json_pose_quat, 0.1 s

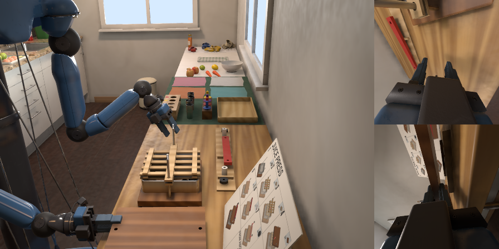R 488 -112 47, 92 39 2, 1 1 -100, 16. L 407 415 111, 46 19 -87, -89 4 -46, 46. Base. Camera 1020 -752 709, -38 83 -40, 91 41 -3
{"right": {"position": [0.488, -0.112, 0.047], "rotation": [0.596, -0.584, 0.387, -0.392], "gripper": 0.016}, "left": {"position": [0.407, 0.415, 0.111], "rotation": [0.237, -0.685, 0.682, -0.100], "gripper": 0.046}, "base": [0.000, 0.000, 0.000]}

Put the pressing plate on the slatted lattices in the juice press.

{"right": {"position": [0.488, -0.113, 0.055], "rotation": [0.602, -0.579, 0.379, -0.398], "gripper": 0.000}}
